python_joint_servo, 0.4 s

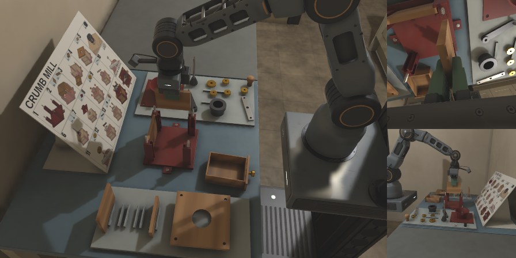R joints -1 22 97 -7 61 4, 522 -7 182, 0 -10 -99, 0 -99 10, 7. Torso joints 520. Base. Camera 398 614 782, 7 -64 -77, -99 -12 2
arm.servo_j([-0.025, 0.383, 1.696, -0.118, 1.068, 0.077])
arm.gripper.move(0.007)
torso.move(0.520)
base.move(0.000, 0.000, 0.000)

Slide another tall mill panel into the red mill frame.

arm.servo_j([-0.025, 0.406, 1.722, -0.121, 1.019, 0.085])
arm.gripper.move(0.000)
